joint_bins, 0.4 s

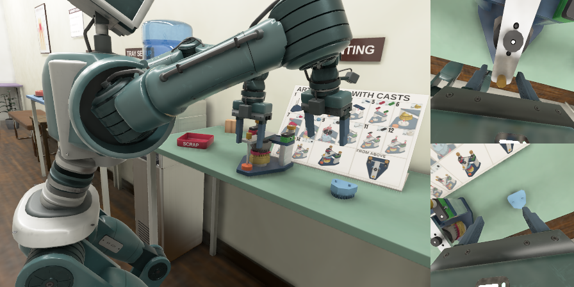R joints 125 43 -118 93 -76 71 -144, 545 -228 155, 30 5 -95, 16 -99 0, 84. L joints 116 3 -107 86 -62 78 -79, 417 -59 105, -1 0 -100, 41 -91 0, 63. Torso joints 302. Base. Camera -4 -703 313, 41 87 -28, 91 -42 4

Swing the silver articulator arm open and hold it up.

128 128 128 128 128 128 128 195 128 128 128 128 128 128 128 90 128 128 128 128
